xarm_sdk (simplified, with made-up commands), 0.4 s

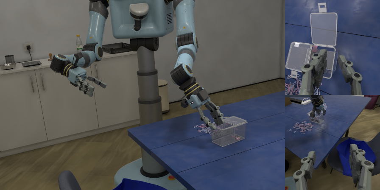R 584 2 216, 16 88 -44, 98 -18 -1, 70. L 587 488 83, 10 57 -81, 82 -51 -26, 26. Camera 1722 669 548, -89 -37 -28, -36 93 -9
right.set_servo_cartesian([584.4, 2.0, 215.9, -178.5, -63.9, 78.0])
right.set_gripper_position(575)
left.set_servo_cartesian([586.9, 487.8, 82.8, -162.5, -31.4, 48.7])
left.set_gripper_position(212)

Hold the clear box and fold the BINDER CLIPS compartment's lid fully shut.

right.set_servo_cartesian([584.3, 1.7, 216.0, -178.3, -63.9, 77.9])
left.set_servo_cartesian([583.6, 467.9, 147.8, -162.6, -31.4, 48.7])
left.set_gripper_position(540)
